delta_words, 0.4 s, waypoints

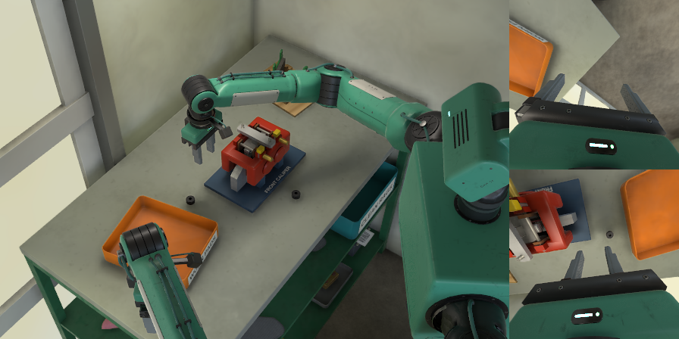R -131 1245 1171, 0 100 1, -58 1 -81, 41. L -207 1213 709, 0 100 0, -6 0 -100, 110. Base. Camera 1415, 0 74 67, 100 0 0

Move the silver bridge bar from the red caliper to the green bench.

R right 67 up 27 away 46 tipnear 1 L right 0 tipaway 0 B500500500
